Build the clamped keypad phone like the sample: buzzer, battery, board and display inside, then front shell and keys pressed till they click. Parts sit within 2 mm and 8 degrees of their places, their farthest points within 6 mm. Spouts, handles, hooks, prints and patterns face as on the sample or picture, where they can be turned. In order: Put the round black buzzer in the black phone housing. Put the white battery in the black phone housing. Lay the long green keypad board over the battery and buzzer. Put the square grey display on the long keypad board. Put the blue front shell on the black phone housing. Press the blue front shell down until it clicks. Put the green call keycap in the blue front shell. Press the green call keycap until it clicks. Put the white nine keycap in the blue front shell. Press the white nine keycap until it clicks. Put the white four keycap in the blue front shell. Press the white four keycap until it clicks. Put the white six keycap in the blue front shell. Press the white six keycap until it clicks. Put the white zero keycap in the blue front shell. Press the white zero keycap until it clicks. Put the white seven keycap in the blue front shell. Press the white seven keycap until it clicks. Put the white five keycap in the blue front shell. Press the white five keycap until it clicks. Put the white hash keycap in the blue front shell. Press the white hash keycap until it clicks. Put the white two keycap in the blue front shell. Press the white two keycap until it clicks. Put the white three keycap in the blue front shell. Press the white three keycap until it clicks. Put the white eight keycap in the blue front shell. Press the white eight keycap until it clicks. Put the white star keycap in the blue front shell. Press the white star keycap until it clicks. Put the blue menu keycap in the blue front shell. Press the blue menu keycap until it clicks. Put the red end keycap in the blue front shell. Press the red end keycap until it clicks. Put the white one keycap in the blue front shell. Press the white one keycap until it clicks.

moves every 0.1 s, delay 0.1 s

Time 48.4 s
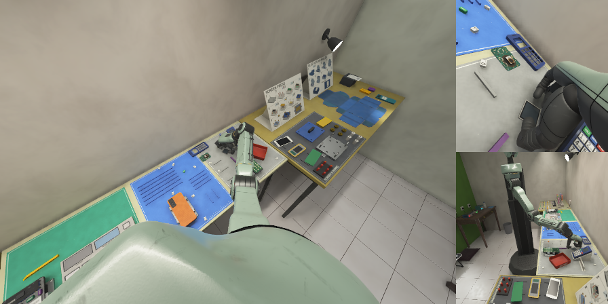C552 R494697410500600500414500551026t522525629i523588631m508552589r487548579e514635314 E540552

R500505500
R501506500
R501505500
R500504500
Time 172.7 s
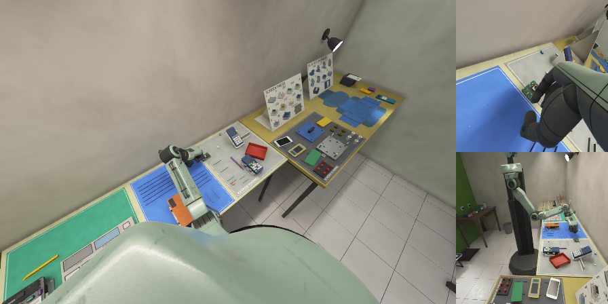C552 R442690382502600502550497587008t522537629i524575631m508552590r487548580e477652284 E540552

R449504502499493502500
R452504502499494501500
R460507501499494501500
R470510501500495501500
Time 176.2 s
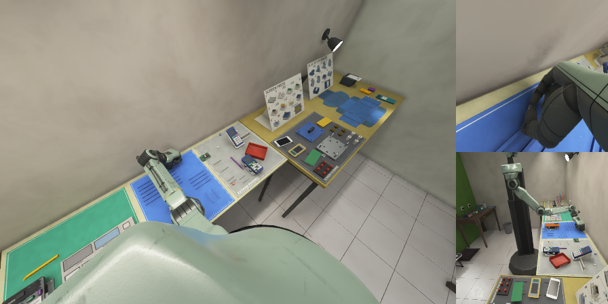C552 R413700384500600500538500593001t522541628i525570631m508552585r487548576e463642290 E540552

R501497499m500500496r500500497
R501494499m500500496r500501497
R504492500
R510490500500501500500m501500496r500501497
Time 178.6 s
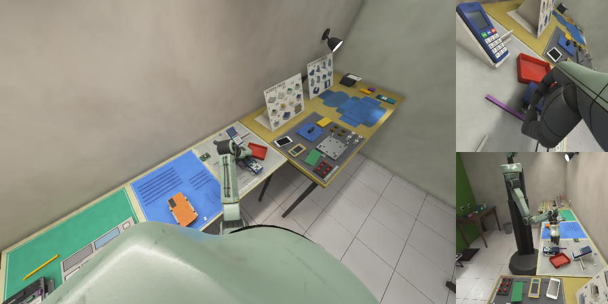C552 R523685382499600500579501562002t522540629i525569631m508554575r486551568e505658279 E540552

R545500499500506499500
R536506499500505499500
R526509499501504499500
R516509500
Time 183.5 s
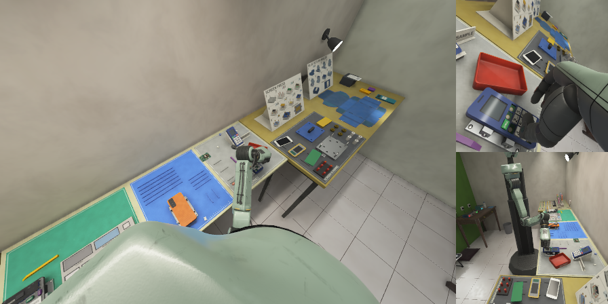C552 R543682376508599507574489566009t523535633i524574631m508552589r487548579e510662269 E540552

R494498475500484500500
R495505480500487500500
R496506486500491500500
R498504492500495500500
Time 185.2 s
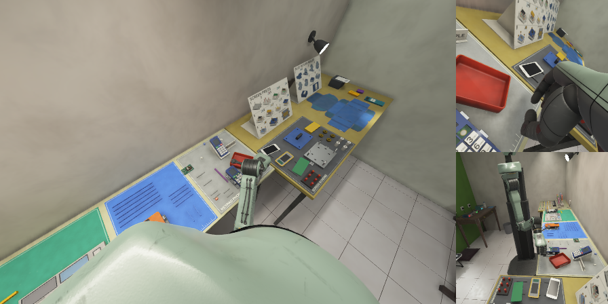C552 R540683366507599509558489580005t523539629i524574631m508552589r487548579e511665259 E540552

B546499490
B539500492
B529500496
R498499499500500500500 B518500497
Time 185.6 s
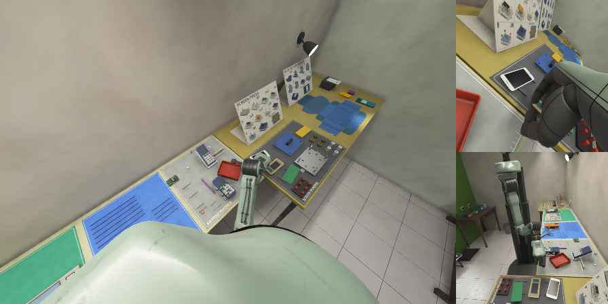C552 R540683366506599509558489580005t523539629i524574631m508552589r487548579e510664257 E540552

R498499498
hold
hold
hold
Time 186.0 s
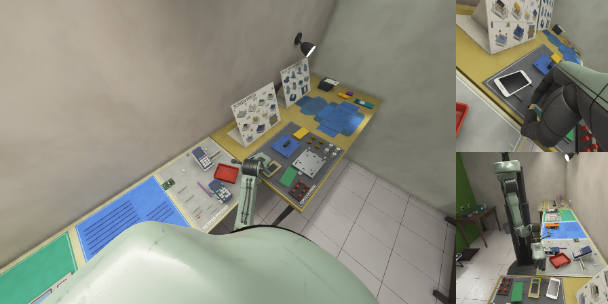C552 R540683366506599509558489580005t523539629i524574631m508552589r487548579e510665257 E540552

hold
hold
hold
R499499499t500498500i500501500
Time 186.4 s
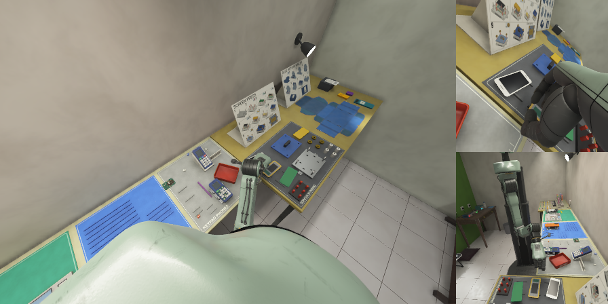C552 R540683366506599509558489580005t523539629i524574631m508552589r487548579e509665256 E540552

R495500500500497500500
R489500501500494500500
R481500502500490500500
R474499503499486500500
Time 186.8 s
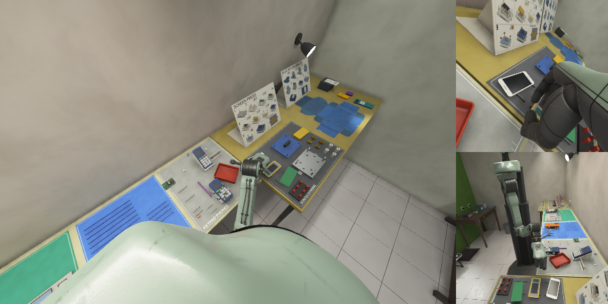C552 R536683366506599509553489584007t522537629i524575631m508552589r487548579e509665255 E540552

R469499503499483501500
R466499503500481501500
R466499503500481501500
R465499503499481501500
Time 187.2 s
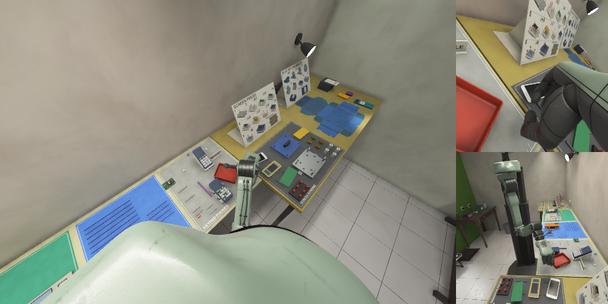C552 R522682367503599510529490595008t522537629i524575631m508552589r487548579e508665254 E540552

R465500504499481500500
R466500504499481500500
R466499503499481501500
R466499503499481501500
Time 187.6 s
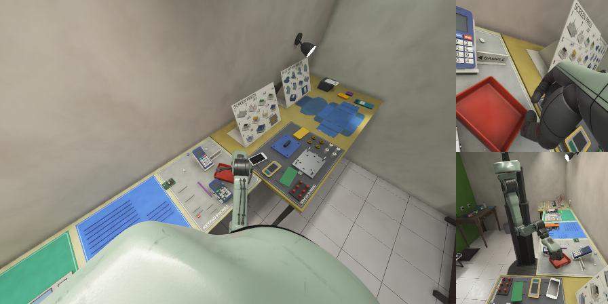C552 R507682369501600509501491600008t523537629i524575631m508552589r487548579e508665257 E540552

R465499503499482501500
R465499504499482501500
R465499504500481501500
R466499504500481501500
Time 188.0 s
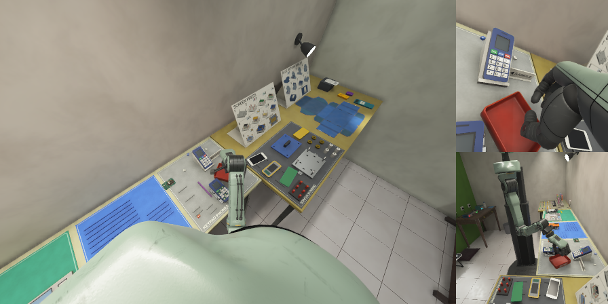C552 R491682370499600507473493596008t523537629i524575631m508552589r487548579e506664262 E540552

R466500503499481500500
R466499503499481500500
R465499504499481500500
R466499504499482500500
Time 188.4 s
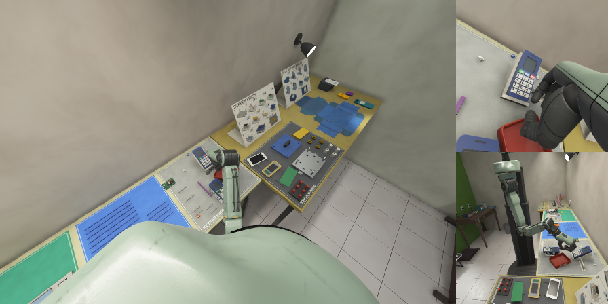C552 R476681372497600506446494584008t523537629i524575631m508552589r487548579e504662269 E540552

R466499504500482501500
R466500503500481501500
R466501503499481500500
R465502504499482500500
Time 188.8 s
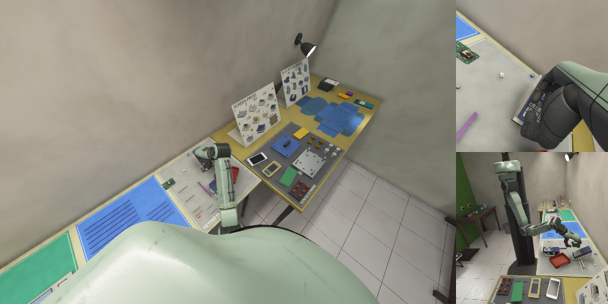C552 R460681373497600504424495565008t523537629i524575631m508552589r487548579e501659278 E540552

R465505504500482500500
R465507503500482500500
R466514503500482500500
R468521503500482500500
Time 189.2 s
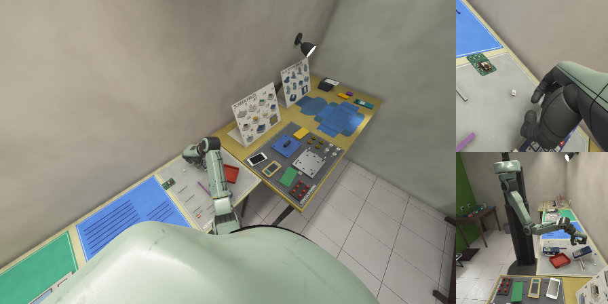C552 R445684375497600502409496541008t523537629i524575631m508552589r487548579e495654287 E540552

R472522503500485500500
R477519503500488500500
R485515501500492500500
R493510500500496500500
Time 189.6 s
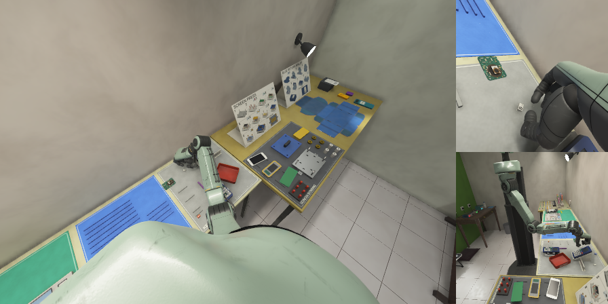C552 R433693376497600501402497521008t523537629i524575631m508552589r487548579e491650293 E540552

R498505500
hold
hold
R500502498
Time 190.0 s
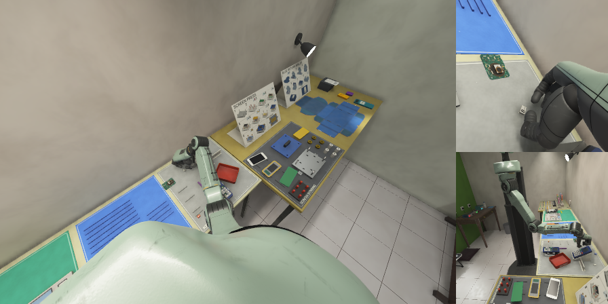C552 R432695376497600501402497518008t523537629i524575631m508552589r487548579e490650294 E540552

R500505496
R500507495
R500507495
R499505497
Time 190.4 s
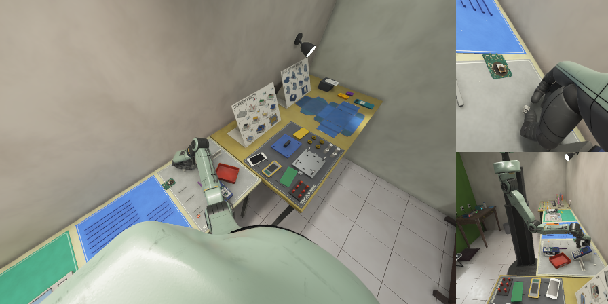C552 R432698374497600501402497519008t523537629i524575631m508552589r487548579e491651292 E540552

R499504499
R500503500
hold
hold
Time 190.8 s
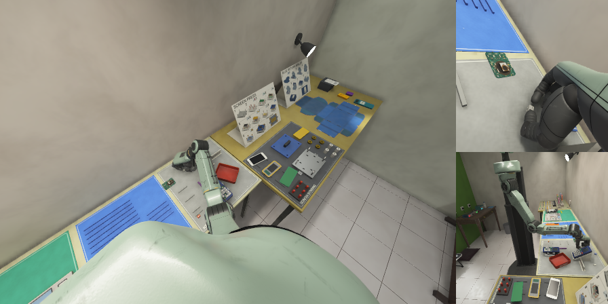C552 R432699374497600501402497519008t523537629i524575631m508552589r487548579e491651291 E540552

Rt500502500i500499500
Rt500503499i500497499m500500499
Rt500502500i500498500m499500500
R500501500t500504500i501495500
Ri501495500m500500501
Ri501494500
Rt500499500i500499499
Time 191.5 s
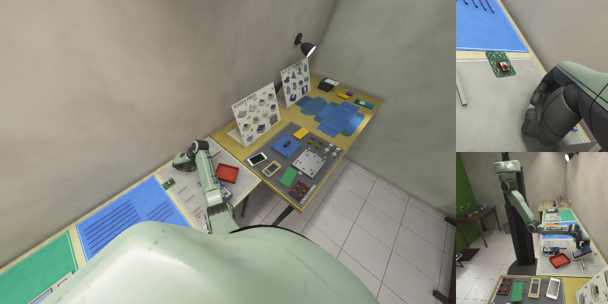C552 R432700374497600501402497519001t523541629i525570631m508552589r487548579e491651291 E540552

Rt500501498i500497497m500500499r500500499
Rt500504497i500496497m500499496r500500496
hold
R500499500m500500496r500500496
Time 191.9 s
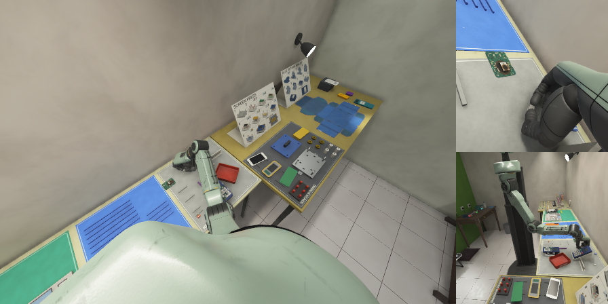C552 R432700374497600501402497519001t522540628i524569630m508552587r487548577e491651291 E540552

R501495500m500500496r500500497
R501492499m500500496r500500497
R503492498500503500500m500500496r500501497
R507493495500507500500
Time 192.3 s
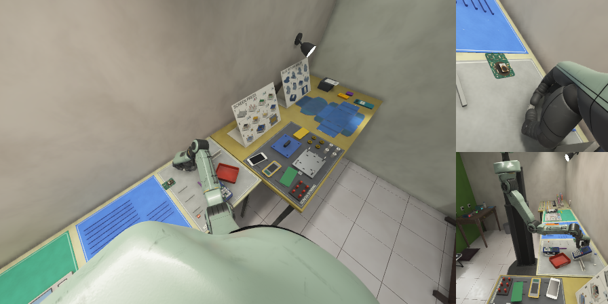C552 R432697373497600501402497519001t522540628i524569631m508552582r487548573e491652290 E540552

R512492492500512500500m500500496r500501497
R515490489500516500500
R517492488500518500500t501505498m500501497r500501497
R518494488500518500500
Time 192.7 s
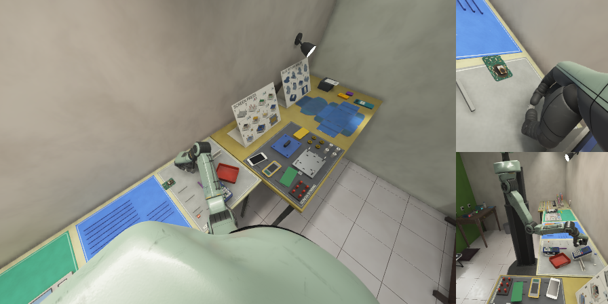C552 R439693369497600502409497542002t522540628i524570631m508552577r487550569e495657280 E540552

R517496489500518500500
R517496488500518500500m500502499r500501499
R518496488500518500500
R518496488500518500500
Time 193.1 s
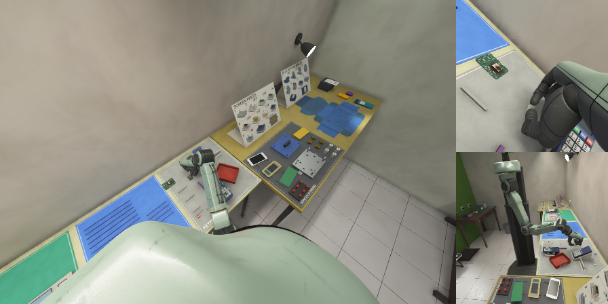C552 R445691364497600502422496563002t523540628i524570631m508554576r487551567e499662268 E540552

R517497488500518499500
R517497488500518499500
R517496488500518500500
R517496488499518500500
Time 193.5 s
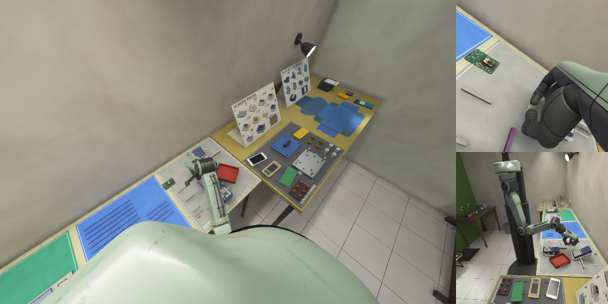C552 R453690359498600503443496582003t523540628i524570631m508554576r487551567e502664258 E540552

R517497489499518499500
R517497489500518499500
R517496488500518499500
R518496488500518500500
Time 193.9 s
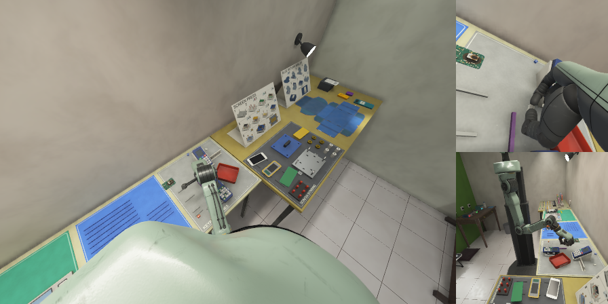C552 R461688354499600503468497595003t523540628i524570631m508554576r487551567e504665250 E540552

R518497488500518500500
R517497488500518499500
R517497488499518499500
R517497489499518500500
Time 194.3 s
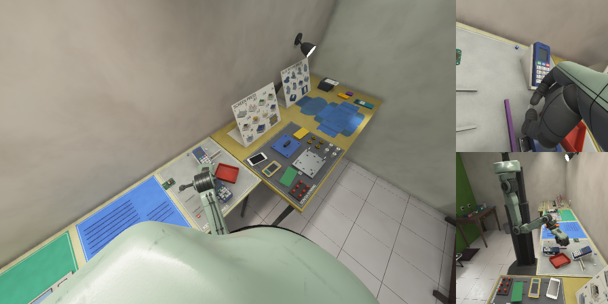C552 R469686349500600504495496600003t523540628i524570631m508554576r487551567e506666244 E540552

R517498488500518500500
R517498488500518499500
R517498488499518499500
R517499488499518499500
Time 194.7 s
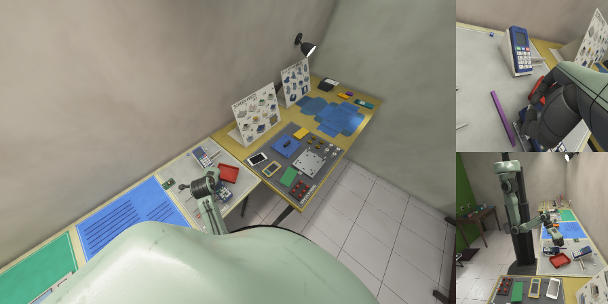C552 R477685344500600504523497597003t523540628i524570631m508554576r487551567e507666241 E540552

R517498489500518500500
R517498489500518500500
R517499488499518499500
R517499488499518499500
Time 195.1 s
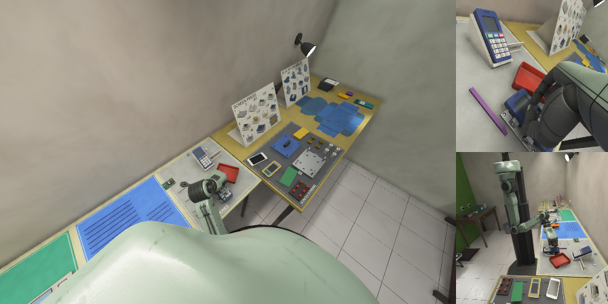C552 R484685338501600503549497587003t523540628i524570631m508554576r487551567e508666239 E540552

R517502489499518500500
R517505489499518500500
R516507489499516499500
R514507491500514499500
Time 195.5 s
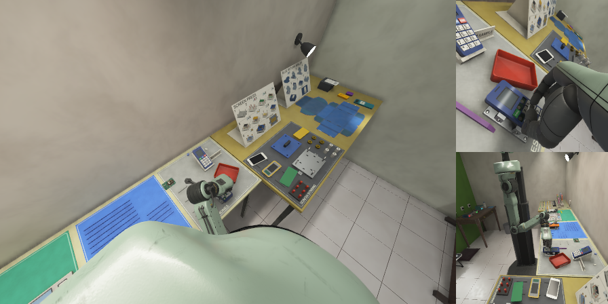C552 R492686333501600502571497570003t523540628i524570631m508554576r487551567e509666238 E540552

R508505495500508499500
hold
R500500500
R500500500500500500500
